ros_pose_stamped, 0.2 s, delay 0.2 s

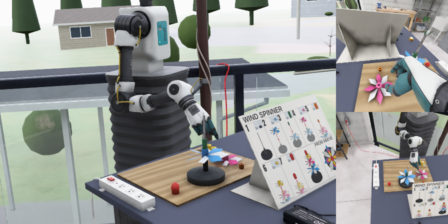R 459 -301 130, 38 32 -87, 65 -76 1, 22, tips 15 21 124, 15 73 125, 6 44 74, -10 40 66, -22 39 59. Base. Camera 1102 -1669 595, -51 83 -24, 86 51 -6
pose: {position: {x: 0.4587, y: -0.3008, z: 0.1302}, orientation: {x: -0.906, y: -0.336, z: -0.243, w: 0.086}}
gripper: {position: 0.0225}
thumb: {thumb_x: 0.0148, thumb_y: 0.0211, thumb_z: 0.1241}
index: {index_x: 0.0153, index_y: 0.0732, index_z: 0.1251}
middle: {middle_x: 0.0063, middle_y: 0.0440, middle_z: 0.0738}
ring: {ring_x: -0.0099, ring_y: 0.0400, ring_z: 0.0662}
little: {little_x: -0.0217, little_y: 0.0393, little_z: 0.0592}
base: {forward: 0.0000, left: 0.0000, turn_left: 0.000}

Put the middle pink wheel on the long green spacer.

pose: {position: {x: 0.4843, y: -0.2623, z: 0.0711}, orientation: {x: -0.876, y: -0.406, z: -0.238, w: 0.107}}
gripper: {position: 0.0236}
thumb: {thumb_x: 0.0149, thumb_y: 0.0197, thumb_z: 0.1241}
index: {index_x: 0.0153, index_y: 0.0731, index_z: 0.1250}
middle: {middle_x: 0.0062, middle_y: 0.0440, middle_z: 0.0736}
ring: {ring_x: -0.0099, ring_y: 0.0406, ring_z: 0.0654}
little: {little_x: -0.0215, little_y: 0.0393, little_z: 0.0593}
base: {forward: 0.0000, left: -0.0001, turn_left: 0.000}
